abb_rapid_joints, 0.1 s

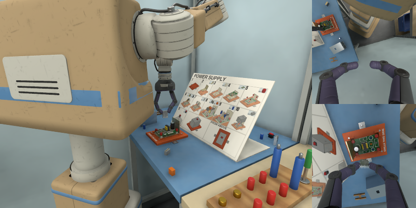R joints 114 21 -116 120 -64 9 67, 327 -176 112, 1 0 -100, -49 87 0, 19, tips 0 -17 146, 0 18 147. L joints 149 17 -94 109 -84 57 123, 264 139 379, 0 0 -100, -51 86 0, 25, tips 0 21 130, 0 -20 130. Torso joints 538. Base. Camera -386 -371 350, 91 31 -27, 31 -95 -3
T_ROB_R: MoveAbsJ [113.7,20.9,-116.5,120.3,-64.0,9.0,67.0], vmax, fine, tool0;
T_ROB_R: g_MoveTo 18.9;
T_ROB_R: Set_thumb [0.0,-17.2,146.0];
T_ROB_R: Set_index [0.0,18.3,146.7];
T_ROB_L: MoveAbsJ [148.8,17.2,-94.4,108.8,-83.7,56.6,123.2], vmax, fine, tool0;
T_ROB_L: g_MoveTo 24.6;
T_ROB_L: Set_thumb [0.0,20.9,130.2];
T_ROB_L: Set_index [0.0,-20.3,130.4];
Set_torso [537.6];
Set_base [0.0,0.0,0.0];

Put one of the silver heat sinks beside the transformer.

T_ROB_R: MoveAbsJ [113.2,25.4,-117.7,131.1,-63.6,4.0,60.6], vmax, fine, tool0;
T_ROB_R: g_MoveTo 4.2;
T_ROB_R: Set_thumb [0.0,-7.9,142.8];
T_ROB_R: Set_index [0.0,4.3,141.7];
T_ROB_L: MoveAbsJ [148.8,17.2,-94.4,108.8,-83.7,56.6,123.1], vmax, fine, tool0;
T_ROB_L: g_MoveTo 24.3;
T_ROB_L: Set_thumb [0.0,21.6,130.2];
T_ROB_L: Set_index [0.0,-20.6,130.5];
